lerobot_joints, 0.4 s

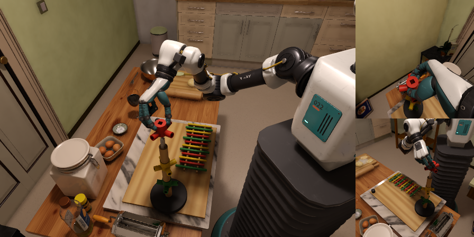R joints 30 43 129 70 -93 52, 456 -216 1215, -3 57 -82, 100 4 -1, 30, tips 16 22 125, 25 66 126, 6 67 125, -10 43 56, -22 42 50. Torso joints 432. Base. Camera 573 282 1712, -24 -69 -69, -93 36 -3
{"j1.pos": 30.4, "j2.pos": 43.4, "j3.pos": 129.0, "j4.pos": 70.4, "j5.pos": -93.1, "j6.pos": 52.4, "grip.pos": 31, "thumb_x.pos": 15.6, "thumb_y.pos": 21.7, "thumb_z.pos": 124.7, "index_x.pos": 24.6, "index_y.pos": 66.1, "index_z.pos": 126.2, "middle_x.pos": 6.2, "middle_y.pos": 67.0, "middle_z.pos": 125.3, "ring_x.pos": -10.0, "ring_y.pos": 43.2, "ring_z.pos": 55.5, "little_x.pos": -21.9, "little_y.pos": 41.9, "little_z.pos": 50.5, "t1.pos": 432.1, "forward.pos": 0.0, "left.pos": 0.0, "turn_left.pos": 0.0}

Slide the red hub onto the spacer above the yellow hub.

{"j1.pos": 25.6, "j2.pos": 43.9, "j3.pos": 129.3, "j4.pos": 69.3, "j5.pos": -88.8, "j6.pos": 48.7, "grip.pos": 16, "thumb_x.pos": 16.9, "thumb_y.pos": 32.9, "thumb_z.pos": 122.6, "index_x.pos": 23.3, "index_y.pos": 58.1, "index_z.pos": 124.2, "middle_x.pos": 6.1, "middle_y.pos": 63.8, "middle_z.pos": 124.2, "ring_x.pos": -10.2, "ring_y.pos": 43.4, "ring_z.pos": 55.4, "little_x.pos": -21.5, "little_y.pos": 41.9, "little_z.pos": 50.4, "t1.pos": 432.1, "forward.pos": -0.1, "left.pos": -0.2, "turn_left.pos": 0.0}
